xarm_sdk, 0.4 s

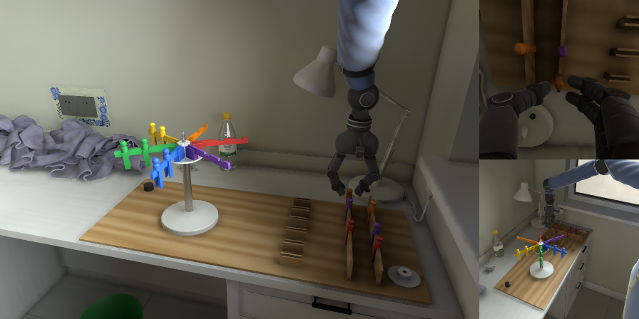R 839 -699 83, 0 0 -100, 0 100 0, 25, tips 0 -24 177, 15 23 178, -15 23 178. Base. Camera -56 -615 558, 88 24 -41, 25 -97 -1
arm.set_servo_cartesian([839.5, -699.1, 83.2, -180.0, -0.3, 179.8])
arm.set_gripper_position(137)
arm.move_thumb(0.0, -24.4, 177.0)
arm.move_index(15.2, 22.8, 177.8)
arm.move_middle(-15.2, 22.5, 178.1)
base.move(0.0, 0.0, 0.0)

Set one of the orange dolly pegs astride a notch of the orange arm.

arm.set_servo_cartesian([839.7, -698.0, 80.4, -179.9, -0.1, 179.8])
arm.set_gripper_position(103)
arm.move_thumb(0.0, -19.4, 176.0)
arm.move_index(15.2, 19.8, 177.8)
arm.move_middle(-15.2, 18.5, 178.1)
base.move(0.0, -0.1, 0.0)
